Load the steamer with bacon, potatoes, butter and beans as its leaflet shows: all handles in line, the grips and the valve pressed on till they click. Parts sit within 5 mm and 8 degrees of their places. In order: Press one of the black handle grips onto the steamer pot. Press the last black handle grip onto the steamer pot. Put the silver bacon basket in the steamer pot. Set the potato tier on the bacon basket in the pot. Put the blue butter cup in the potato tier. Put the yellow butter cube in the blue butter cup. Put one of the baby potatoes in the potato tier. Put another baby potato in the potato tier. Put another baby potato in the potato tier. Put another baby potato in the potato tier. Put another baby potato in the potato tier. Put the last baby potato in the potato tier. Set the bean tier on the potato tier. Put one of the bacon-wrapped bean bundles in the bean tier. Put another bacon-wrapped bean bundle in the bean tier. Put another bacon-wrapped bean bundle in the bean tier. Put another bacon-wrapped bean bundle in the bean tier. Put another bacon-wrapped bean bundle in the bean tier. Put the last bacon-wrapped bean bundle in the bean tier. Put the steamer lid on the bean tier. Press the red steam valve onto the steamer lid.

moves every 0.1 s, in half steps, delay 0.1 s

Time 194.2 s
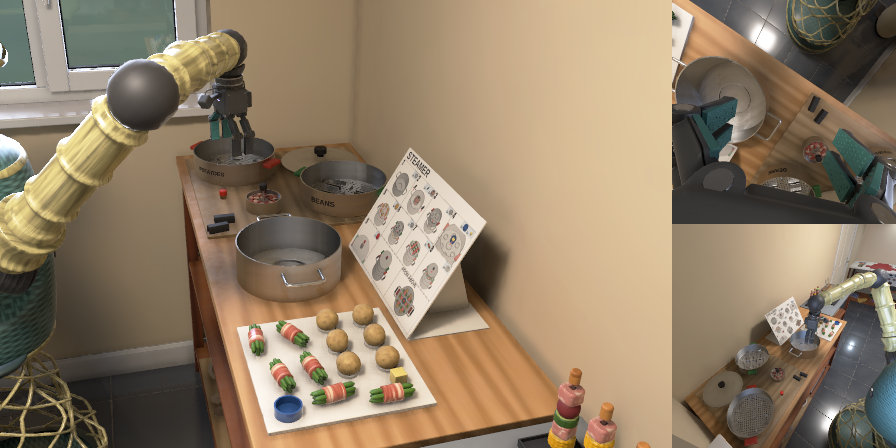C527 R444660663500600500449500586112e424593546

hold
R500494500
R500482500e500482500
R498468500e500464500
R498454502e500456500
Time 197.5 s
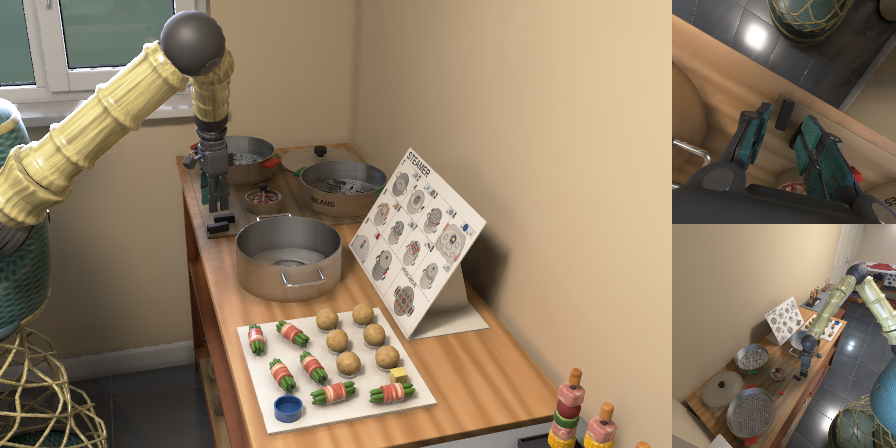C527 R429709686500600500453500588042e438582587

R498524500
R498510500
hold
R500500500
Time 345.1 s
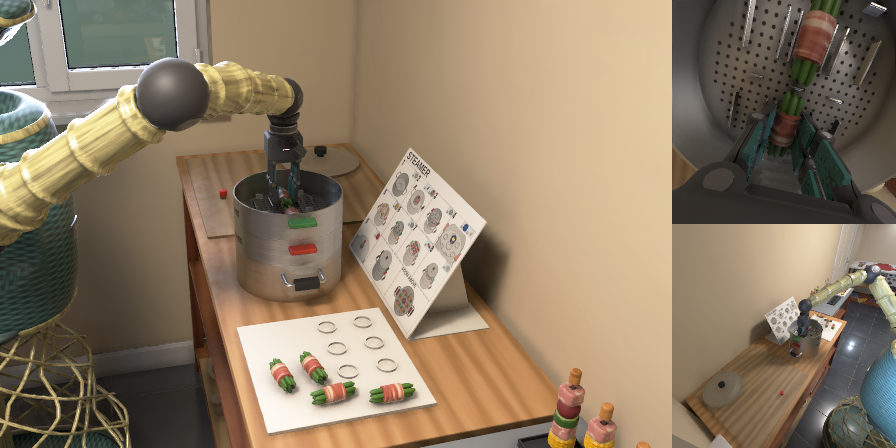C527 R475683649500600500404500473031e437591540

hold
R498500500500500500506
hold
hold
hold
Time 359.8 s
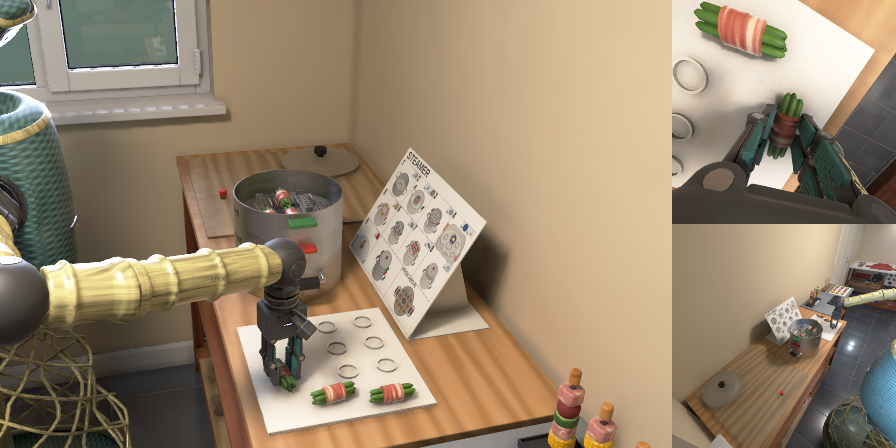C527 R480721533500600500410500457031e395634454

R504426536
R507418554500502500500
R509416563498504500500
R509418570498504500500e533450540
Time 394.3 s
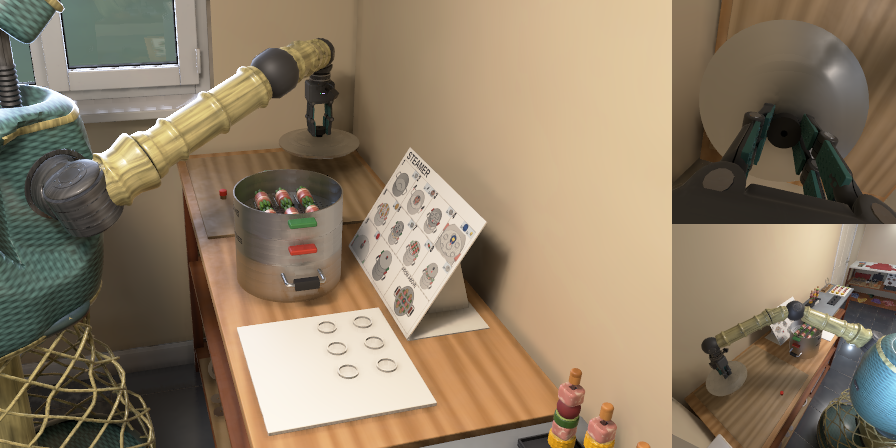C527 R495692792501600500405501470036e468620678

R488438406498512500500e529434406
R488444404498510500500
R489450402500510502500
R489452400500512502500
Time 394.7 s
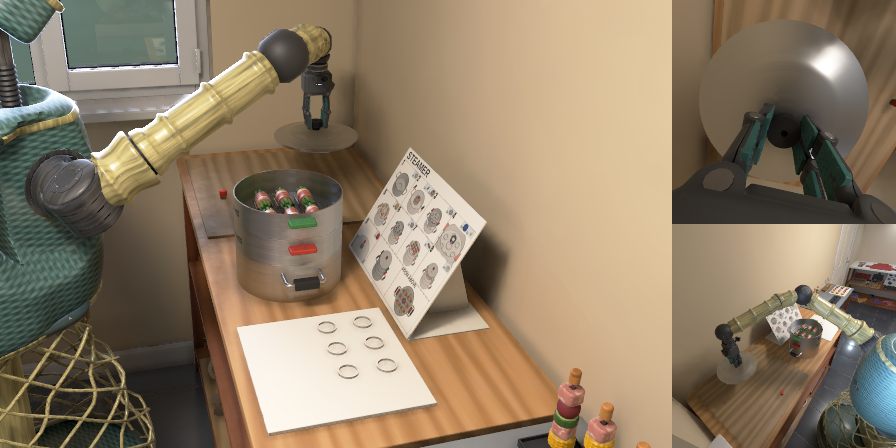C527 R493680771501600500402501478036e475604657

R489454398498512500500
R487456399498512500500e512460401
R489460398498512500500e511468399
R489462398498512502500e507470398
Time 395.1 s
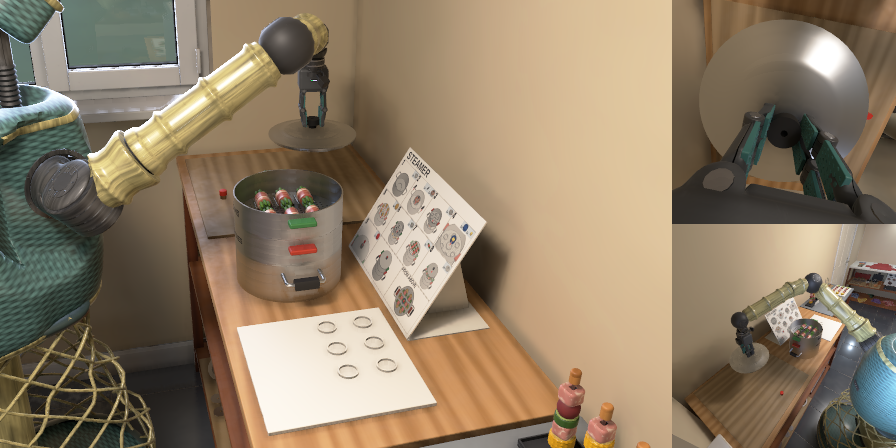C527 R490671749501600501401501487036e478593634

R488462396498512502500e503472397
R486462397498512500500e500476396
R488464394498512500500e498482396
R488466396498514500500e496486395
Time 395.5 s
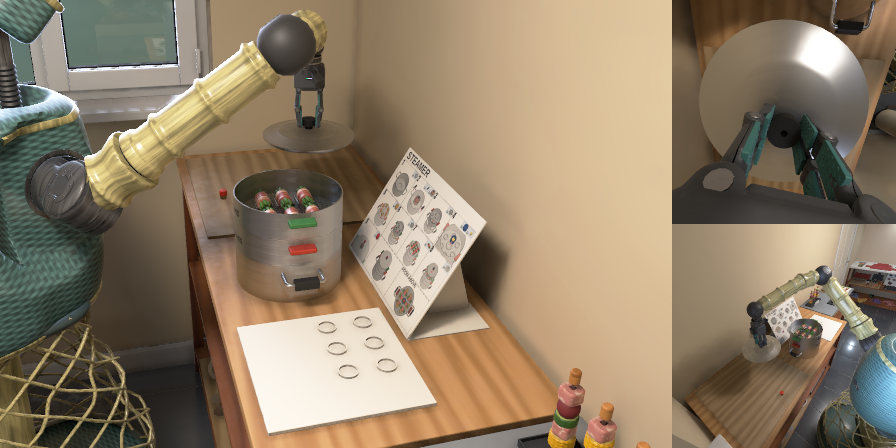C527 R488664727501600500400501496036e479587611

R488468396498514500500
R488468394498512500500
R488468394500512500500
R488470394500512500500e491514391
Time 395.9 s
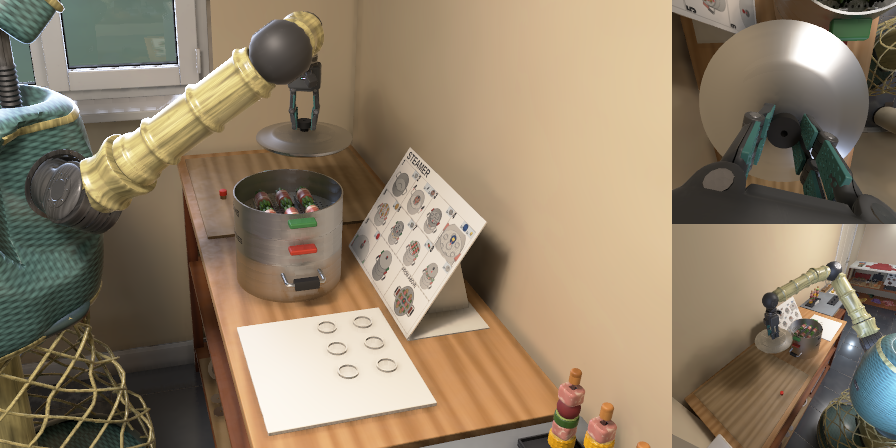C527 R486657704500600500400500506036e477585588

R488474394498512500500e492522395
R490476396498512500500e488524396
R488476396498514500500e486530397
R485478393498514500500
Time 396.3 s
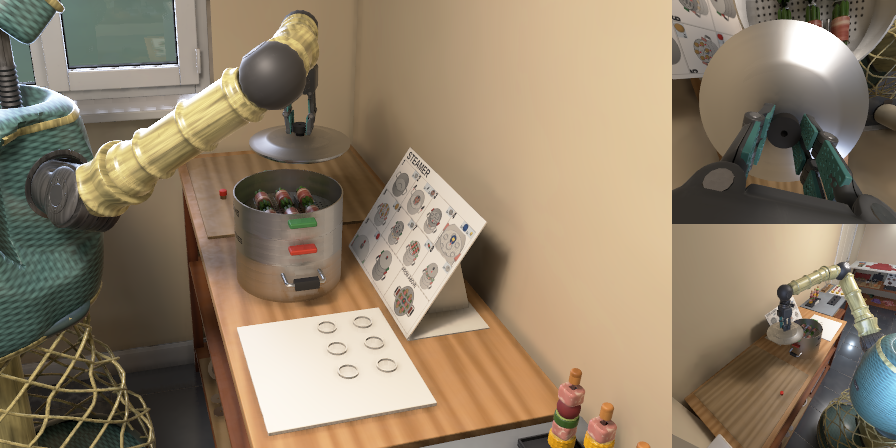C527 R483652681501600500401501515036e475589564

R487480392498512500500
R488484394498512502500
R489492400498512502500e495572407
R491498408498512500500e512600420
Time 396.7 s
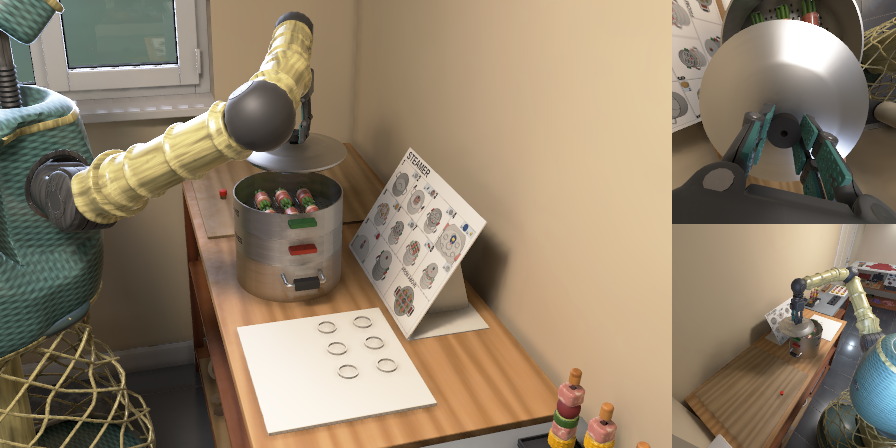C527 R481649658500600500403500525036e472599541

R492512414498510500500e520622430
R493530418498510500500e520632439
R493536438498508500500e518614459
R493532469e514576481
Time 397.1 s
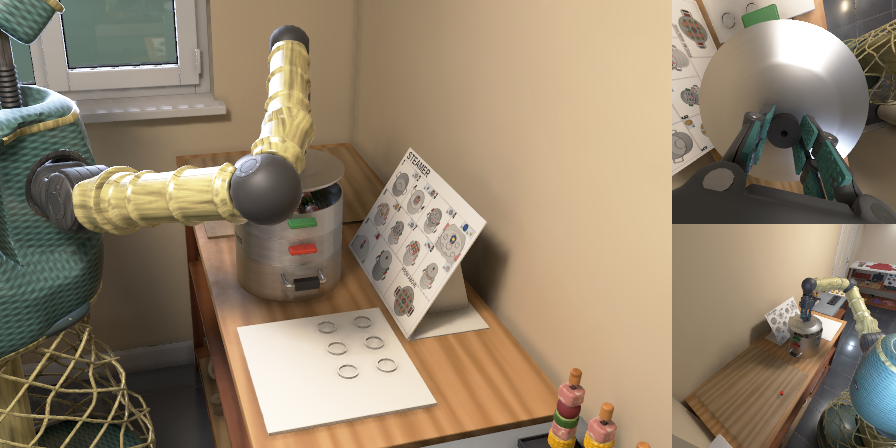C527 R479654639500600500405500532036e475625525

R496522491e511544496
R496510501e508524500
hold
hold
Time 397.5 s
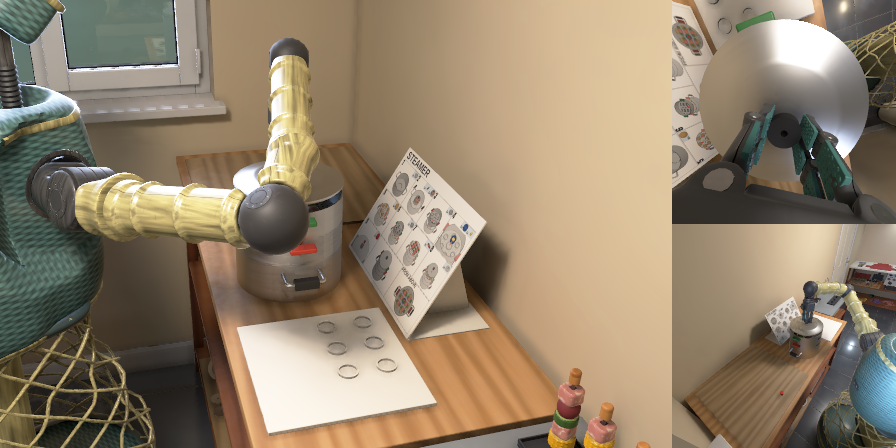C527 R479658637500600500405500532036e477636523

hold
hold
R500498500
hold
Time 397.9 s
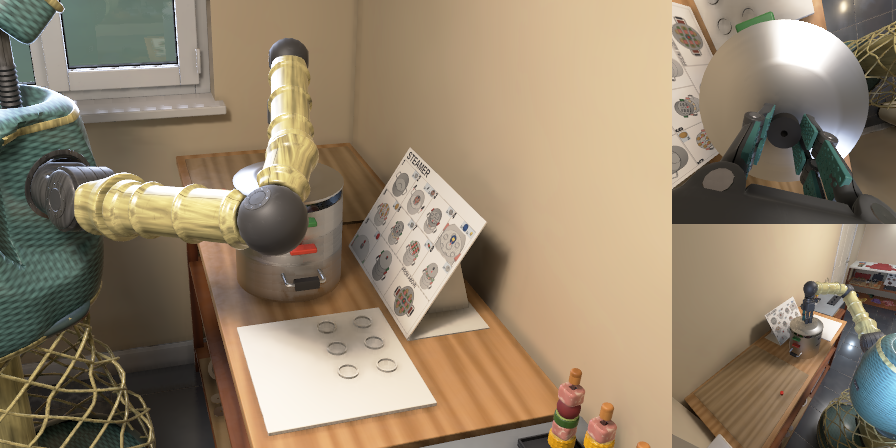C527 R479658637500600500405500533036e477637523

R495494503
R495494505
R497496503
hold
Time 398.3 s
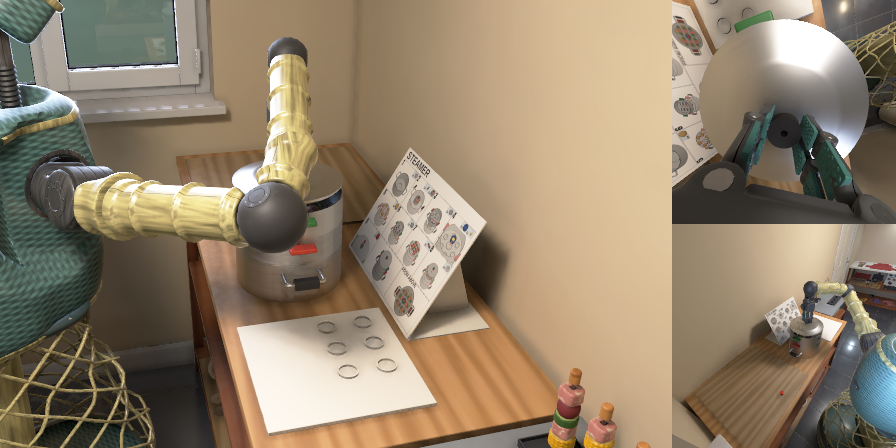C527 R478658637500600500405500533036e477636523

hold
hold
R500506500
R502514500e506522499
R502516500
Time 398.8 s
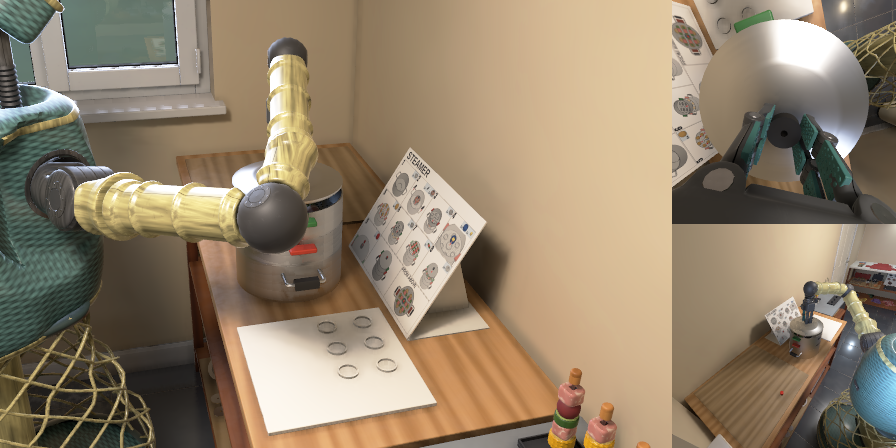C527 R478659637500600500405500533036e477637523

R500516500
R496514501e504516501
R496510501e506520501
R498504500e502508502
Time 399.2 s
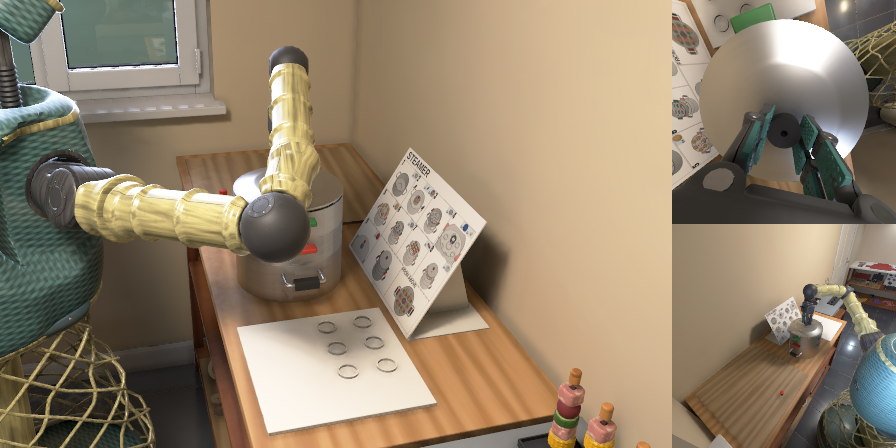C527 R479663637500600500405500533036e479641523

hold
R498496500
hold
hold
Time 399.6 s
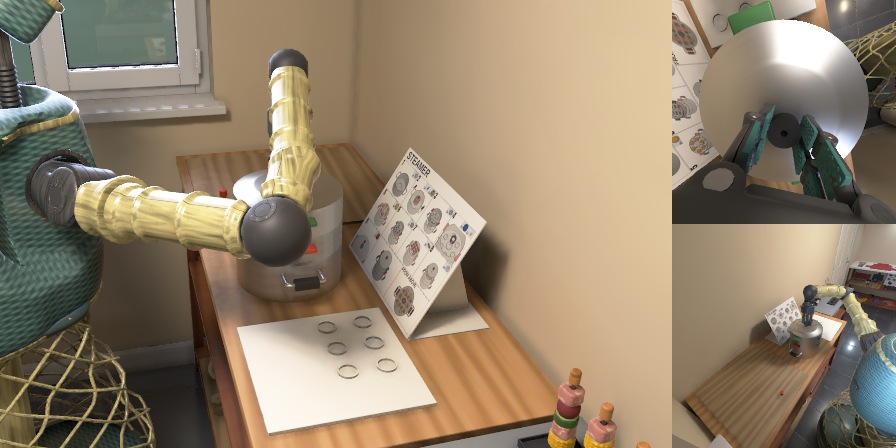C527 R479664637500600500405500533036e479643523

hold
hold
R500498500
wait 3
R498500500500500500513
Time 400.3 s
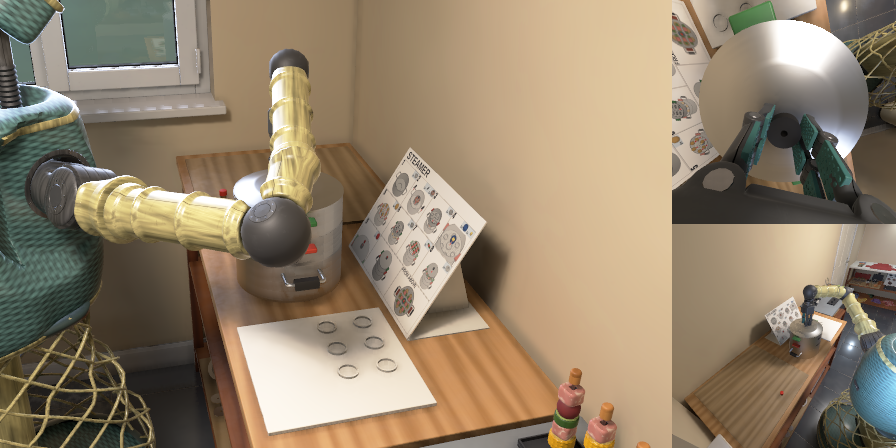C527 R479664637500600500405500533036e479643523

hold
hold
hold
R498488502
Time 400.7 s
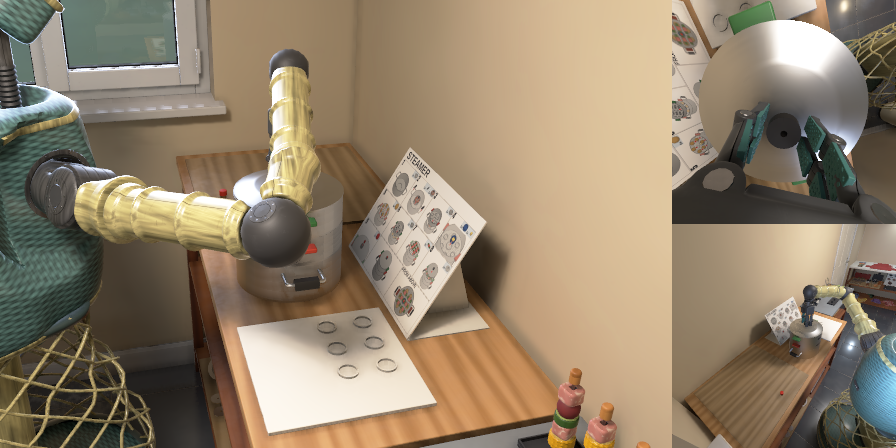C527 R479664637500600500405500533049e479643523

R498468502e504490507
R490456519e508472521
R474456549
R461472576500500500493
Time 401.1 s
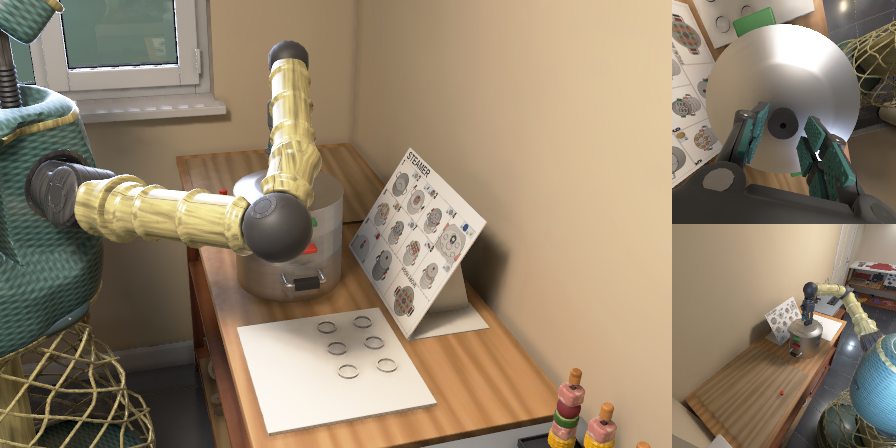C527 R478659638500600500405500533049e480640525

R452496592
R449518597
R449530597e515426583
R451534594e515436589
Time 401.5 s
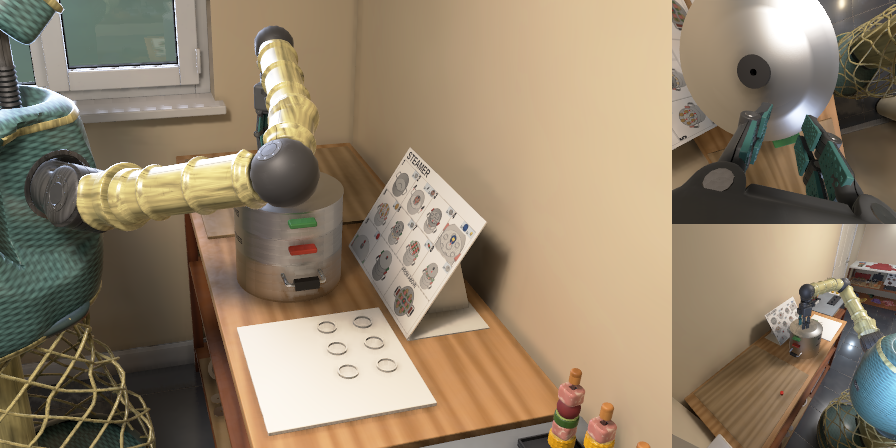C527 R469657656500600499405500533042e482620539

R451536594e513442591
R451538594e510446596
R452542592e507450601
R454544592e506458605
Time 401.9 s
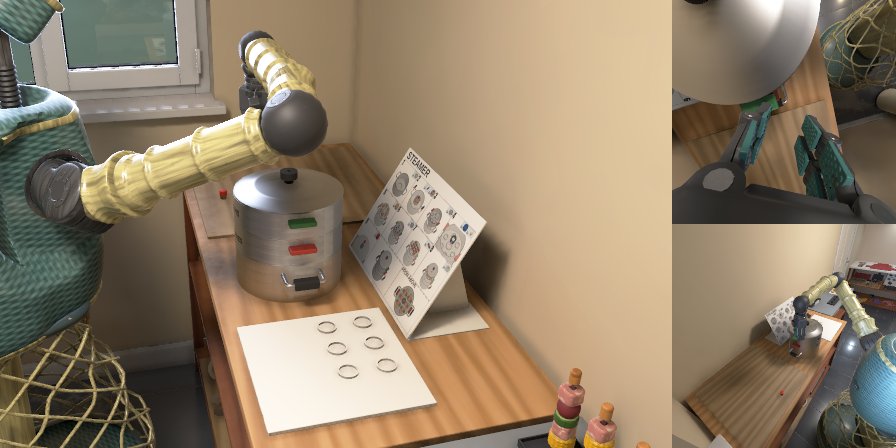C527 R458664677500600499405501533042e485606561

R454544592e504464607
R452546590e501470610
R452548590e499478613
R454548590e497484613
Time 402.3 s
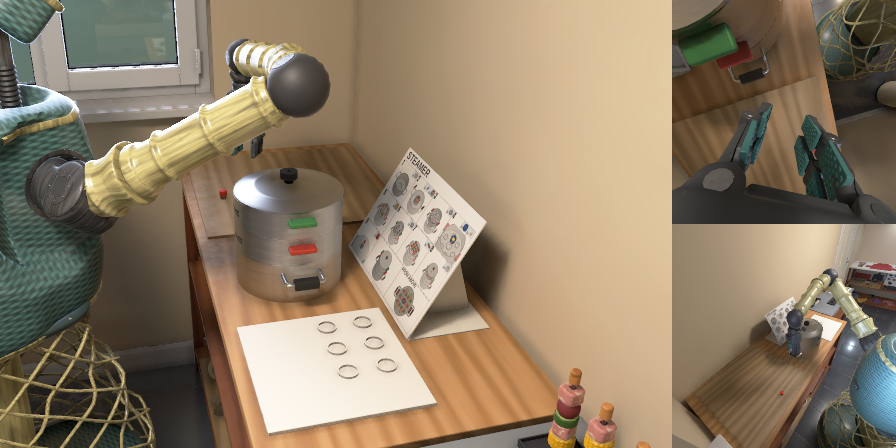C527 R448674697500600499405501533042e486597585

R456552589e493490612
R455556587e491498612
R456560583e490504608
R460564580e488510609
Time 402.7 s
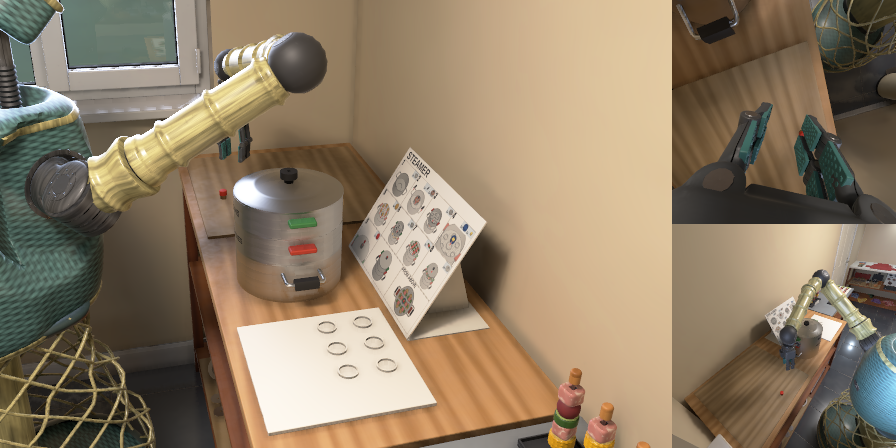C527 R438685716500600499405501533042e484595611

R461570578e488518605
R466576569e488526597
R473582555e491530584
R481572537e496530560
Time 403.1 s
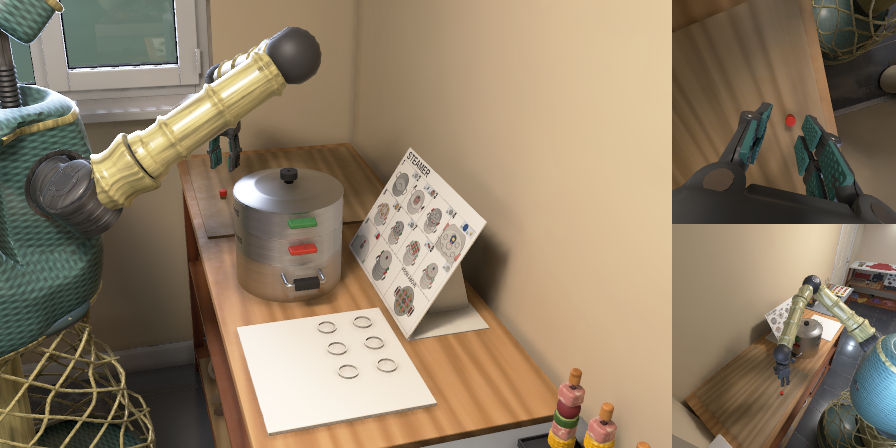C527 R430700733500600499405501533042e481598634

R492554518e499524535
R497532505e501514516
R500514500
R500506500
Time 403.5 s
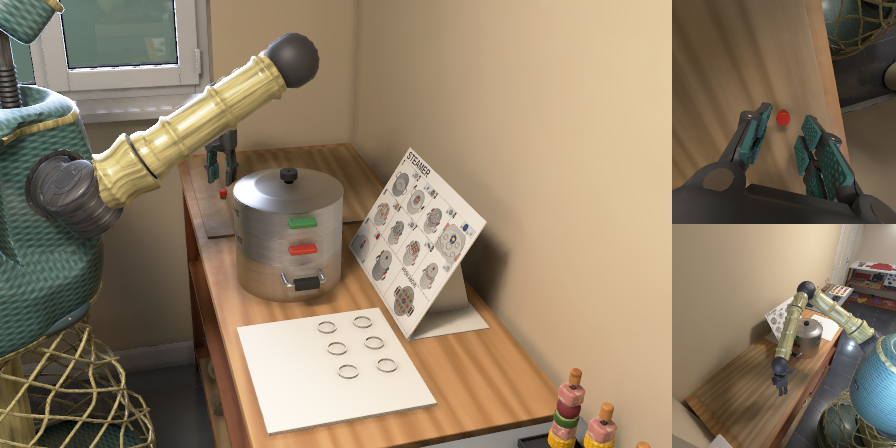C527 R427712738500600499406500533042e480603644

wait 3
R500500500
hold
hold
R500500498
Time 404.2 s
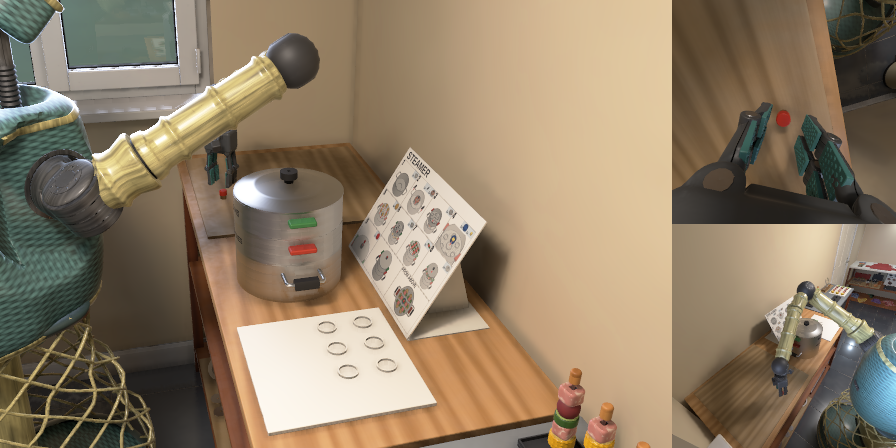C527 R427713738500600500405500533042e481604644

hold
R500500500
hold
R500504500
R502518500
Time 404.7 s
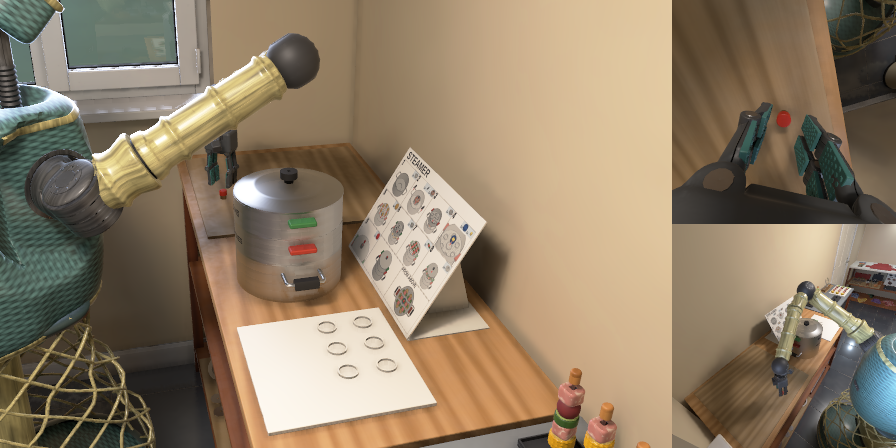C527 R428714738500600500405500533042e481604644

R502532500
R500536502e504518511
R500530500e506518509
R500516500
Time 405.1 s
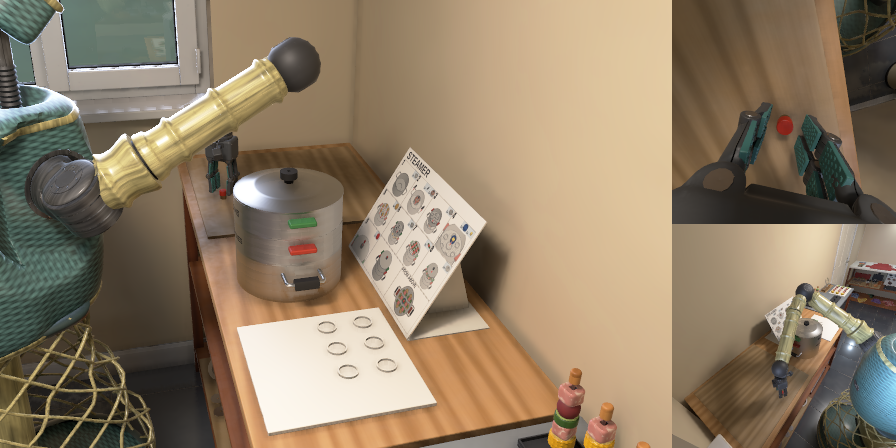C527 R428720738500600500405500533042e481606646

hold
hold
R500500500500500500467
hold
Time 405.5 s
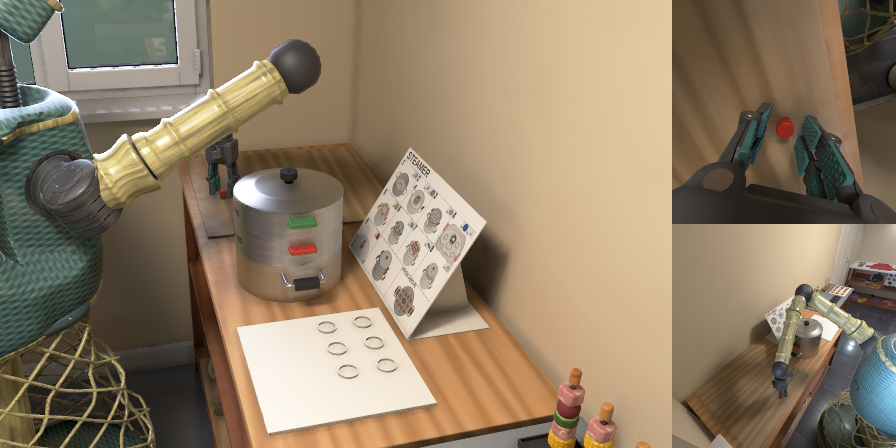C527 R428721738500600500405500533042e481607647

hold
hold
R500498500
R500482498
